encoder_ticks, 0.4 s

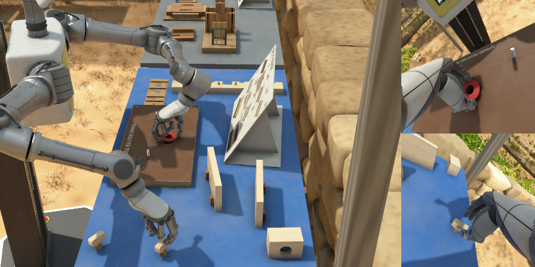R joints 95 133 -120 113 -116 42 -125, 341 -653 854, 0 0 -100, 75 -67 0, 33, tips 15 26 134, 26 75 136, 7 75 135, -11 44 71. L joints 78 15 -69 91 115 -90 -84, 449 -115 820, 0 0 -100, 100 9 0, 49, tips 13 -17 134, 26 -83 135, 6 -83 135, -11 -47 60. Torso joints 621. Camera 227 -1806 1923, 16 82 -54, 98 -20 -1
3128,3563,683,3338,726,2521,620,33,15,26,134,26,75,136,7,75,135,-11,44,71,2940,2219,1258,3086,3356,1020,1091,49,13,-17,134,26,-83,135,6,-83,135,-11,-47,60,621

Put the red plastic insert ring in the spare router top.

3128,3563,683,3338,726,2521,620,33,14,26,134,26,75,136,7,76,135,-11,44,71,2940,2218,1259,3084,3356,1019,1089,52,13,-16,134,26,-84,135,6,-84,135,-11,-46,61,621
